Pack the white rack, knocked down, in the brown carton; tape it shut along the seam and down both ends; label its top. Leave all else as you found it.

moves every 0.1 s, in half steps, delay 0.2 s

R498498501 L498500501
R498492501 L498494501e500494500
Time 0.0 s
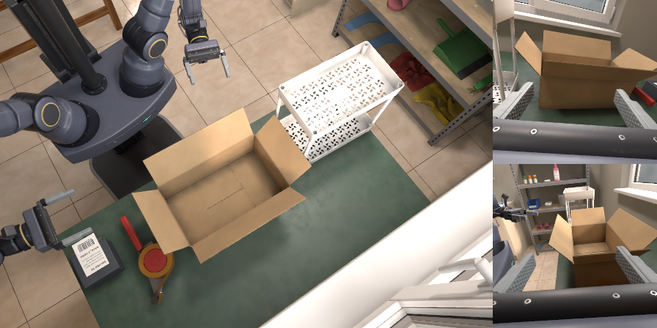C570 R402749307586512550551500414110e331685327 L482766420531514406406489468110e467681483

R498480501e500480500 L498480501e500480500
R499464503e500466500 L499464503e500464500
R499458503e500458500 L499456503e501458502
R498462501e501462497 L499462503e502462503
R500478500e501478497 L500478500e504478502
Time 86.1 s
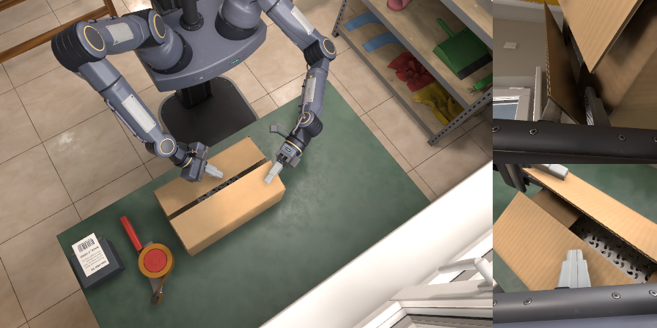C570 R491784343568572487481500402000e413682386 L527785338442523422514597518027e577780460

R497516499500500500500e497516488
R497512502
hold
hold
L491504508511500512503e507490500
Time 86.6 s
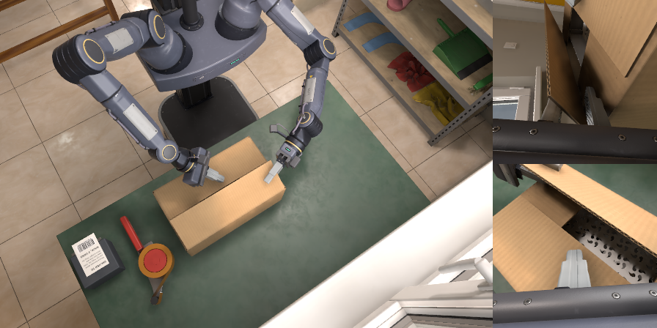C570 R492788342569572487481500402000e411687382 L527785338442523422515597518027e577780460

L486500512517498525500e514482503
L481500515520496530500
L478498514521496532500
L478498514521496532497
L480498513521496532500
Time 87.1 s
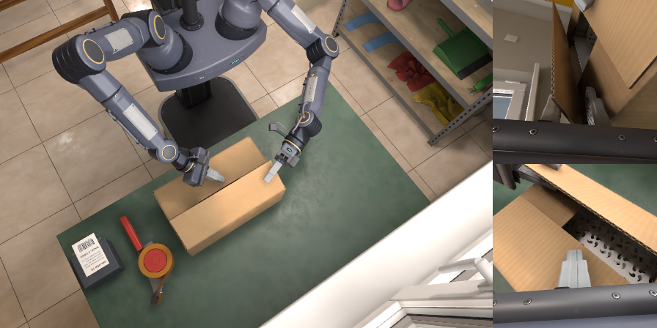C570 R492788342569571487481500402000e411687382 L526785339441522422503597525028e579777461

L483496511521496532500
L483494511519496533517
L486496512522496529500
L492500513522498526500
L493500512524498525500
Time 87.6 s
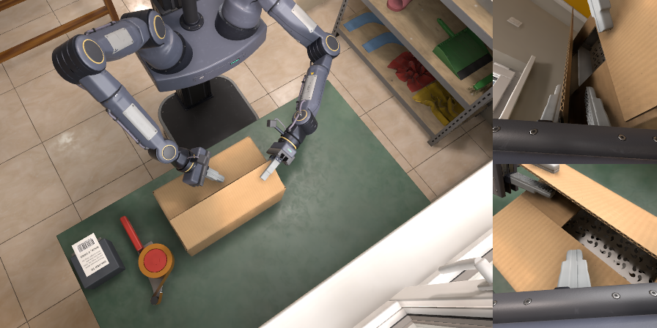C570 R492788342569571487481500402000e411687382 L522784342439518423472586542028e579777462

L494504513524498525500
L494504513524498525500
L494502513524496525500
L494502513526496524500
L494502513526498524497
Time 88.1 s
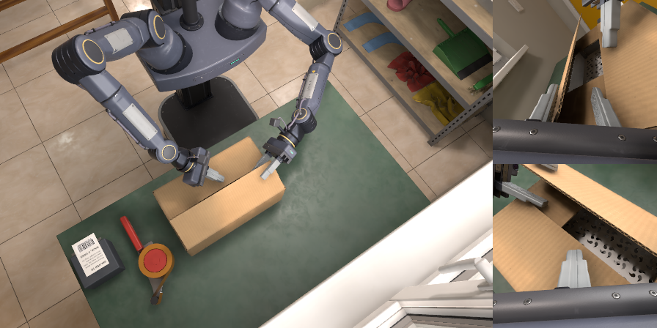C570 R492788342569571487481500402000e411688382 L520784344436519425454568557045e581775463

L494502513524498525500
L496502515527498526515e508484502
L496504515527500523500e511476498
L496506512527500518500
L496508512527500518500
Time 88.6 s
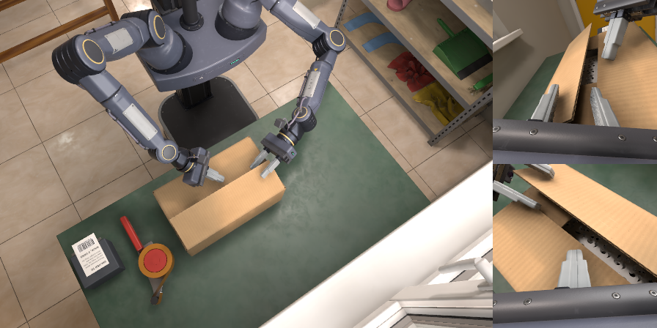C570 R492788342569571487481500402000e411687382 L519784346435520427440546566043e583771463

L496510512528500517500
L496510512528500517500
L496510512529500514519
L497514514531506506500
L502518513532510498500
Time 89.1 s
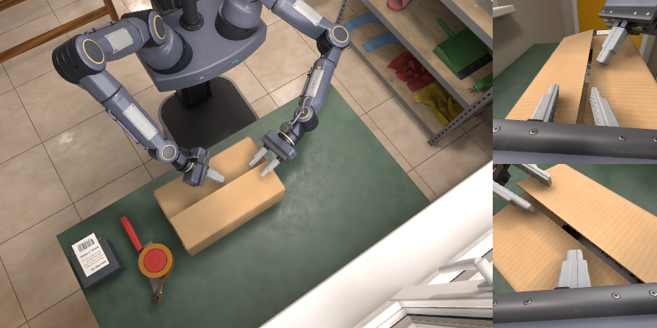C570 R492788342569571487481500402000e411688382 L518785349431526432434517573047e585765462

L502518511527508494500
L504514507517504493500
hold
L502508503503500498500
hold
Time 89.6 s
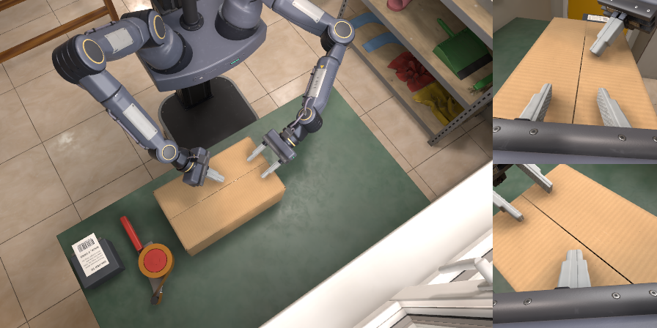C570 R492788342569571487481500402000e411688382 L518788351428539443438501579062e586755458

hold
R483484499
R466462496501502502540 L498508501
R446454483502508506540
R423468467504514509540
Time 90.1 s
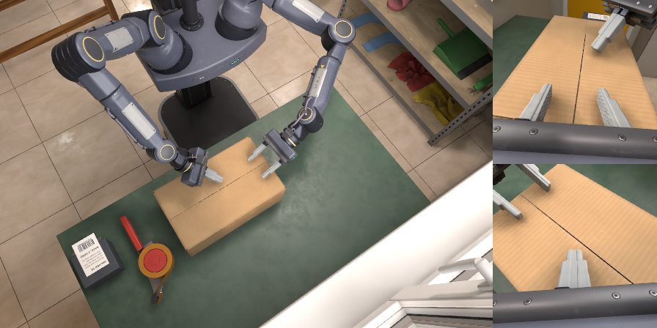C570 R490786341568572486480500402000e411686383 L519788351428539443438500578062e586755458

R407480454506516513540
R401492448506518513539
R397494443506520516500
R396496445506520516500
R398496445506520516500
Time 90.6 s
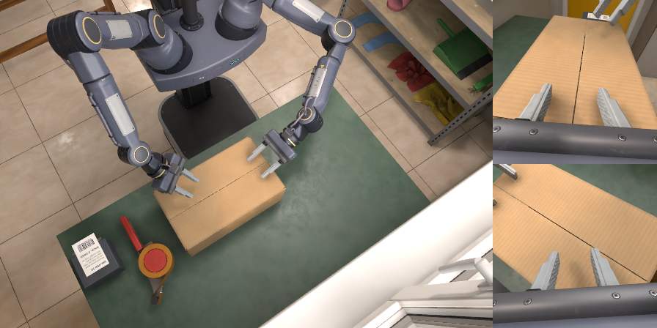C570 R468780330559579481467502405050e411678391 L518788351428540443438500578062e586755458

R398500445504522514500
R401512448502526511500
R399526450501530509500
R411548456498534504500
R423562465493536497500
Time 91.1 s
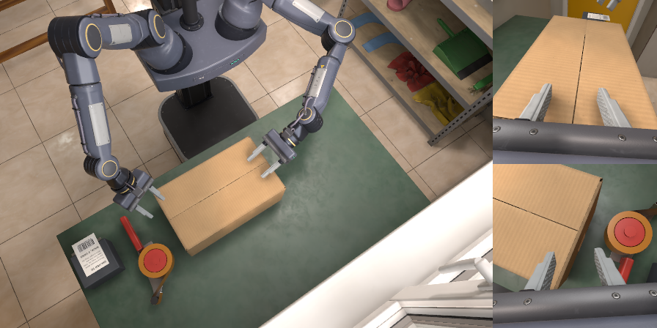C570 R441781315544586474448501415053e411678390 L518788351428540443438500578062e586755458

R433574472491536494500e447550475
R441578477489536491500e437558477
R446580481489536491500e433566482
R448578484492534491500
R469546489494522494500
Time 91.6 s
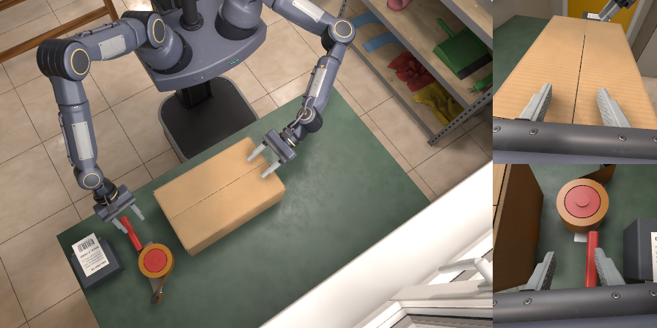C570 R422800306536582455423499436053e401690383 L518788351428540443438500578062e586754458

R489514498
hold
hold
R512526482
R523552463500498500500
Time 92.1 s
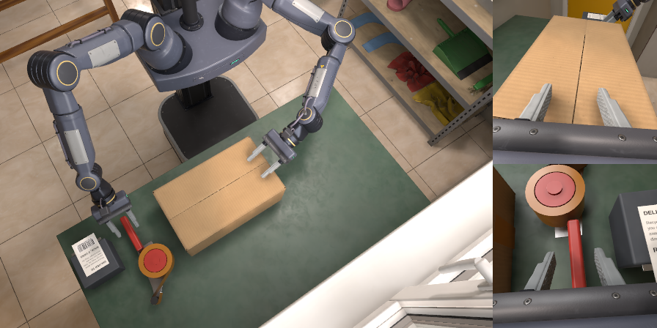C570 R416808304533579448415500447053e391700382 L518788351428540443438500578062e586755458

R526556463
R518538473
R516532480
R514530481498500501460
R509520489498500501460
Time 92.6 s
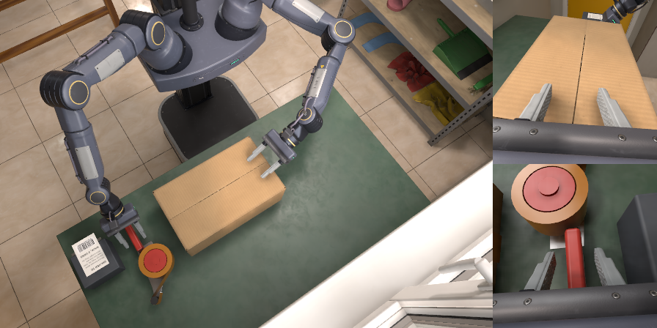C570 R421818297533579449416500446053e395710375 L518788351428540443438500578062e586755458

R505506497499500498460
hold
R498498501500500500500
R501498502500500500460
hold
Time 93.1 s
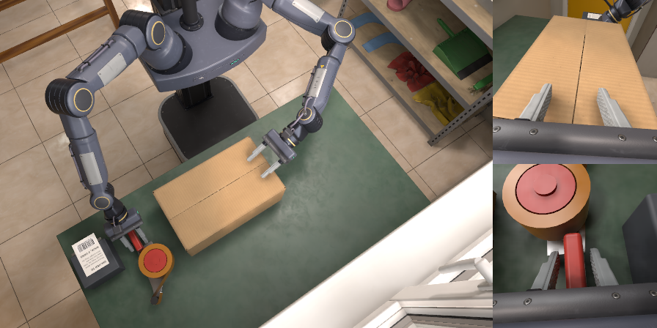C570 R423823294534579448416500446034e396715373 L518788351428540443438500578062e586755458

hold
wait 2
R501486502
R501470502
R500440500
R500418500
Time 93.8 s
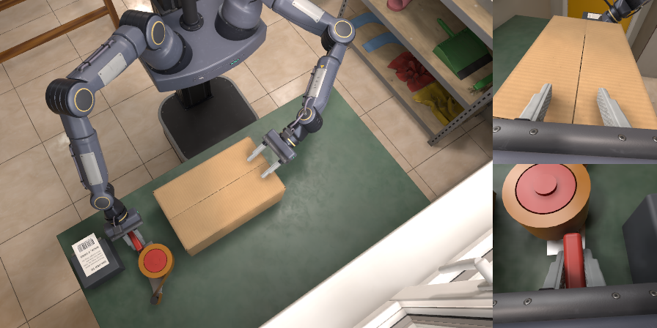C570 R423823294534579448416500446022e397715373 L518788351428540443438500578062e586755458

R501400502
R502406503
R500436500
R500474500
hold
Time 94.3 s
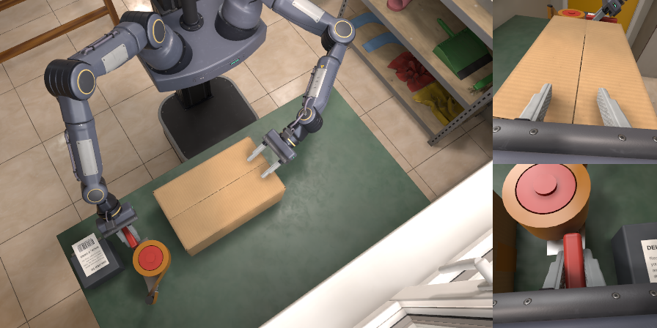C570 R423803294533579449416500446022e403699377 L518788351428540443438500579062e586754458

hold
hold
hold
R480482484490488507500
R459468465483476514500
R448460455481472518500
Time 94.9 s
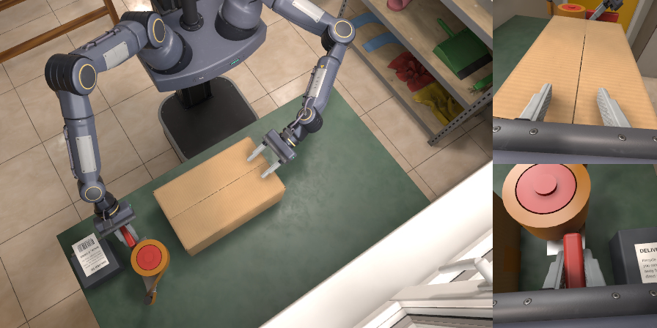C570 R423800294533579449416500446022e404697378 L518788351428540443438500578062e586754458

R451460456481472518500
R452460457479474519500
R457464461479474519500
R466466467482474519500
R473470474482474519500
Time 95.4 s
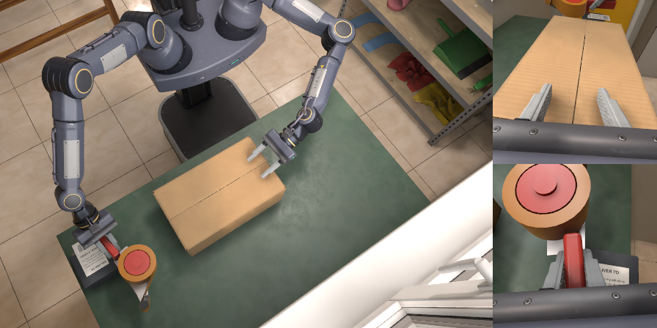C570 R411792283533577445433478429022e400700377 L518788351428540443438500578062e586755458

R483472482481474518500
R491476489481472518500
R498478497481474518500
R503478501482474519500
R507480503483472518500
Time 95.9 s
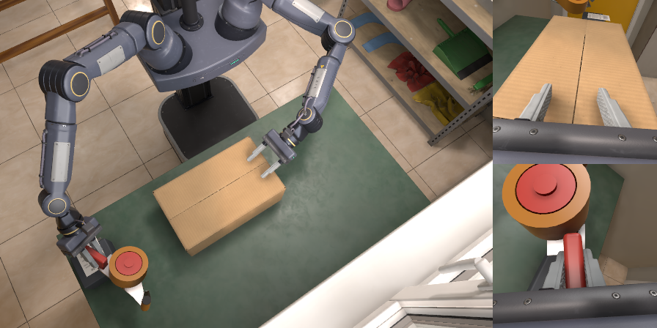C570 R404786276533574442459456420022e397703377 L518788351428540443438500578062e586755458

R508482504482472517500
R505484504482474517500
R507482503482474517500
R507480503483472518500
R508480504482472519500
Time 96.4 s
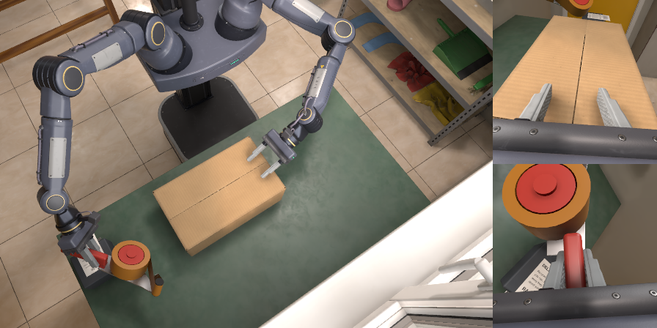C570 R405782276534571439487439422022e394701380 L518788351428540443438500579062e586755458

R505482504482472519500
R507482503482472517500
R507482503482474517500
R508482504483474518500
R508482504483472518500
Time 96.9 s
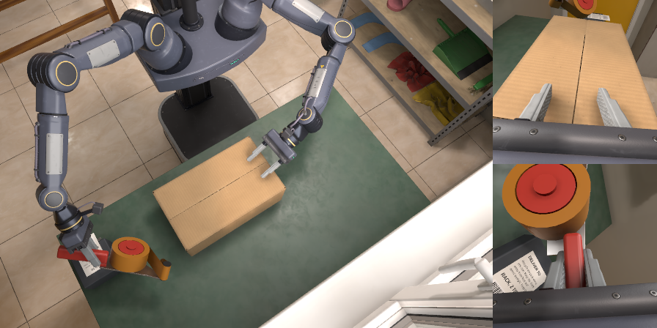C570 R406779276537568437518428433022e391701382 L518788351428540443438500579062e586755458

R505482504483472518500
R505482504483472518500
R508482504483474518500
R508482504483474518500
R508482504482472519500
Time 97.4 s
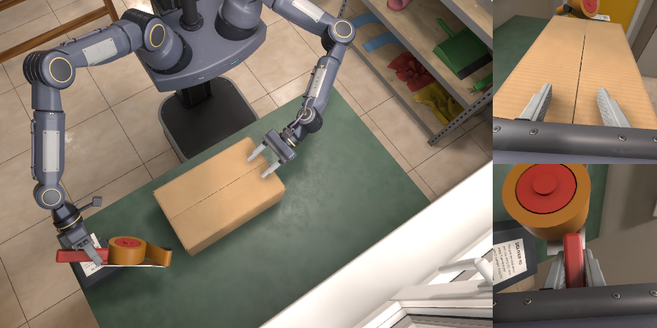C570 R408775276541566436550426455022e388701384 L518788351428540443438500578062e586755458

R506482506483472518500
R506482506483472518500
R509482506482472519500
R514482507482474519500
R518482512483474518500
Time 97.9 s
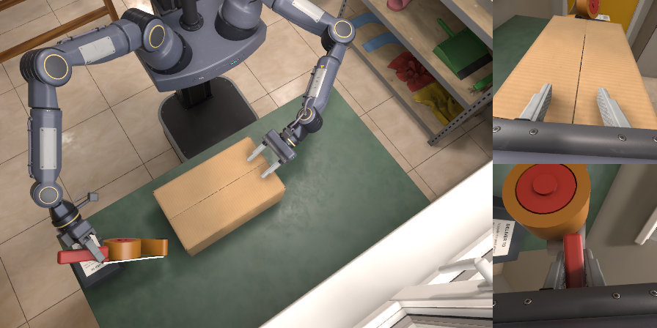C570 R409771277545564437572432482022e385701385 L518788351428540443438500578062e586755458

R526480517483472518500
R531480521482472519500
R537478523481472518500
R541480528481474518500e488490515
R543480529482474519500e491488516
